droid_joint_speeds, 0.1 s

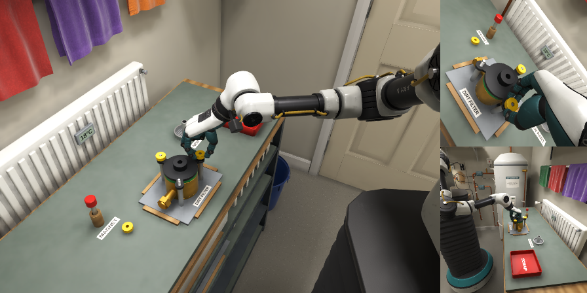R joints -10 49 109 39 -57 14, 419 -419 129, 0 -1 -100, 100 5 0, 19, tips 16 30 124, 23 64 125, 6 65 125, -10 40 62, -21 39 56. Torso joints 447. Base. Camera 336 233 756, 3 -74 -67, -100 -6 2

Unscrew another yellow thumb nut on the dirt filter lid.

[0.32, 0.23, -0.37, 1.46, -0.19, -1.99, 0.96, -0.009, -0.004, 0.004, 0.000, 0.000, 0.000, 0.000, 0.000, 0.000, 0.000, 0.000, 0.000, -0.002, 0.001, -0.012, 0.000, 0.000, 0.000, 0.00]
